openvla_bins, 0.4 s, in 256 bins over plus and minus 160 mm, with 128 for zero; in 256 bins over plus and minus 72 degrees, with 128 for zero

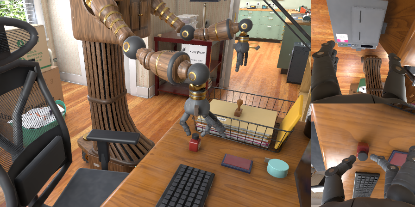R 154 110 947, 3 91 41, 98 6 -20, 35, tips 0 -27 145, 23 103 129, 0 25 147, -23 102 129. L 501 -224 1482, 0 91 42, -45 37 -81, 126, tips 0 76 145, 23 -74 147, 0 -74 147, -23 -74 147. Camera 572, 0 -91 -42

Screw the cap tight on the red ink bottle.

128 128 128 128 128 128 71 128 128 128 128 128 128 128 128 128 128 128 128 128 141 135 128 128 128 255 128 128 128 128 128 128 128 128 128 128 128 128
